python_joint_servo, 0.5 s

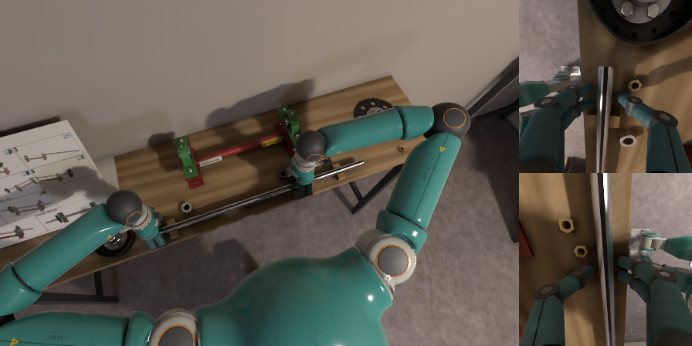R joints 138 80 -96 135 -73 76 80, 376 -171 22, -1 2 -100, -100 1 1, 34, tips 0 -26 146, 12 25 146, -12 25 147. L joints 128 98 -88 136 -75 82 65, 378 261 21, 0 0 -100, 100 0 0, 34, tips 0 26 145, 12 -25 146, -12 -25 146. Torso joints 333. Base. Camera 103 64 841, 39 -16 -91, -35 -94 1
right.servo_j([2.413, 1.405, -1.667, 2.356, -1.272, 1.335, 1.403])
right.gripper.move(0.034)
right.move_thumb(0.000, -0.026, 0.146)
right.move_index(0.012, 0.025, 0.146)
right.move_middle(-0.012, 0.025, 0.147)
left.servo_j([2.240, 1.707, -1.540, 2.376, -1.311, 1.438, 1.127])
left.gripper.move(0.034)
left.move_thumb(0.000, 0.026, 0.145)
left.move_index(0.012, -0.025, 0.146)
left.move_middle(-0.012, -0.025, 0.146)
torso.move(0.333)
base.move(0.000, 0.000, 0.000)

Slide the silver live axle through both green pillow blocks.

right.servo_j([2.429, 1.403, -1.700, 2.359, -1.280, 1.315, 1.402])
right.gripper.move(0.029)
right.move_thumb(0.000, -0.021, 0.146)
right.move_index(0.012, 0.021, 0.146)
right.move_middle(-0.012, 0.020, 0.147)
left.servo_j([2.232, 1.706, -1.544, 2.378, -1.320, 1.430, 1.129])
left.gripper.move(0.029)
left.move_thumb(0.000, 0.021, 0.145)
left.move_index(0.012, -0.021, 0.146)
left.move_middle(-0.012, -0.021, 0.146)
